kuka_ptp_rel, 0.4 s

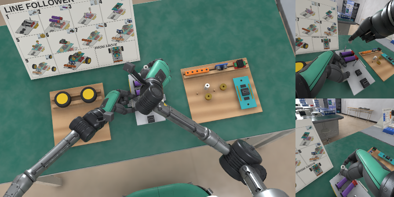R joints 44 6 -47 95 -11 -97 109, 585 -12 153, 47 30 -83, 55 -84 0, 3, tips 15 35 124, 16 60 125, 7 45 63, -10 43 56, -22 42 51. L joints 61 55 -83 105 67 -17 61, 493 47 77, -9 -75 -66, -99 12 0, 8, tips 15 -31 125, 15 -64 126, 6 -44 74, -10 -40 66, -21 -39 59. Torso joints 292. Base. Camera 171 58 1136, 30 -5 -95, -18 -98 0

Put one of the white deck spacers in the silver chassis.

R: PTP_REL {A1 -0.04, A2 -1.42, A3 -0.69, A4 -3.24, A5 -0.92, A6 2.01, A7 1.09}
R: GRIP(0.0)
L: PTP_REL {A1 0.11, A2 -0.01, A3 -0.16, A4 -0.15, A5 0.42, A6 0.13, A7 -0.35}
L: GRIP(5.2)
L: SET_thumb({thumb_x 0.3, thumb_y -1.8, thumb_z -0.3})
L: SET_index({index_x 1.3, index_y 2.4, index_z -0.6})
